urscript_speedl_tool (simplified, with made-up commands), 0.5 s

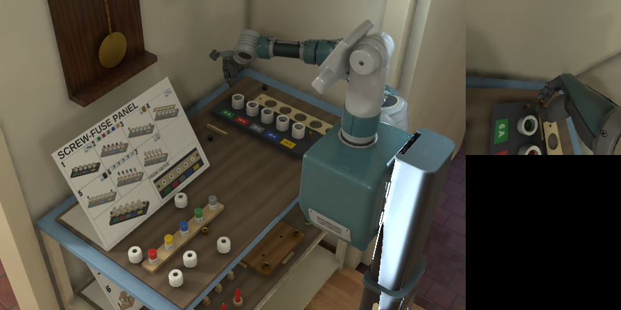R -6 1202 1690, -1 100 -1, -33 1 94, 9, tips 15 33 124, 24 57 125, 6 57 125, -10 43 56, -22 42 51. Base. Camera 1309, 0 67 74, 100 0 0

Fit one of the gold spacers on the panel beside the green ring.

speedl(in_tool([0.031, -0.023, 0.007, 0.00, 0.00, 0.44]), a=5)
rq_move(255)
set_thumb([-0.003, -0.001, 0.001])
set_index([0.000, 0.000, 0.000])
set_middle([0.000, 0.000, 0.000])
set_ring([0.000, 0.000, 0.000])
set_little([0.000, 0.000, 0.000])
set_base([0.000, 0.000, 0.000])
